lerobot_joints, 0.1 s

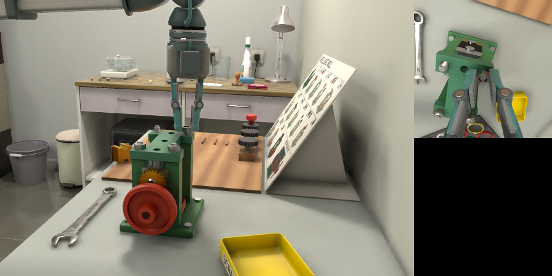R joints -7 94 152 152 0 -94 -100, 805 97 168, 0 0 -100, 96 29 0, 16. Torso joints 653. Base. Camera 931 -569 336, -13 95 -28, 99 14 3
{"j1.pos": -7.4, "j2.pos": 94.0, "j3.pos": 152.0, "j4.pos": 152.0, "j5.pos": -0.2, "j6.pos": -94.2, "j7.pos": -99.6, "grip.pos": 17, "t1.pos": 652.6, "forward.pos": 0.0, "left.pos": 0.0, "turn_left.pos": 0.0}

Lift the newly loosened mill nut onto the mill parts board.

{"j1.pos": -7.4, "j2.pos": 94.0, "j3.pos": 151.7, "j4.pos": 151.7, "j5.pos": -0.3, "j6.pos": -94.0, "j7.pos": -131.1, "grip.pos": 0, "t1.pos": 652.6, "forward.pos": 0.0, "left.pos": 0.0, "turn_left.pos": 0.0}
